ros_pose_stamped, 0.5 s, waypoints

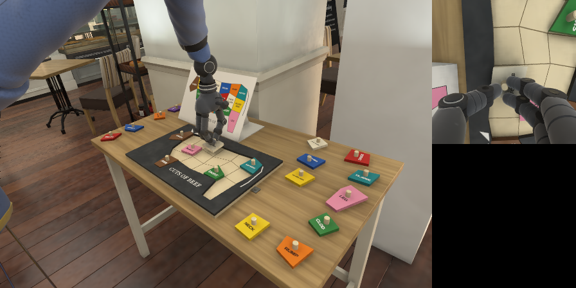R 419 -761 60, -2 2 -100, -63 78 2, 3, tips 0 -14 176, 15 13 178, -15 9 177. Base. Camera -459 -751 529, 87 -2 -49, -8 -99 -10
pose: {position: {x: 0.4193, y: -0.7614, z: 0.0596}, orientation: {x: 0.333, y: -0.943, z: -0.010, w: 0.005}}
gripper: {position: 0.0028}
thumb: {thumb_x: 0.0000, thumb_y: -0.0145, thumb_z: 0.1762}
index: {index_x: 0.0152, index_y: 0.0131, index_z: 0.1782}
middle: {middle_x: -0.0152, middle_y: 0.0086, middle_z: 0.1770}
base: {forward: 0.0000, left: 0.0000, turn_left: 0.000}

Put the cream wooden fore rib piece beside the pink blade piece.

pose: {position: {x: 0.4202, y: -0.7615, z: 0.0455}, orientation: {x: 0.328, y: -0.944, z: -0.019, w: 0.011}}
gripper: {position: 0.0004}
thumb: {thumb_x: 0.0000, thumb_y: -0.0118, thumb_z: 0.1752}
index: {index_x: 0.0152, index_y: 0.0083, index_z: 0.1764}
middle: {middle_x: -0.0152, middle_y: 0.0084, middle_z: 0.1770}
base: {forward: 0.0000, left: 0.0001, turn_left: 0.000}
